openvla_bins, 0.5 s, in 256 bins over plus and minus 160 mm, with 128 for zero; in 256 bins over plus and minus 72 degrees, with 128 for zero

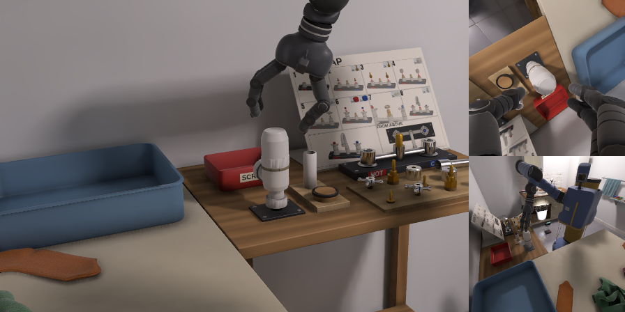R 97 -86 1212, -29 81 51, -92 -38 7, 80, tips 0 -52 177, 15 50 178, -15 50 178. Base. Camera 513, -5 -95 -31

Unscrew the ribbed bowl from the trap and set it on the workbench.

119 161 141 110 137 104 111 128 136 128 128 121 128 128 121 128 128 128 128
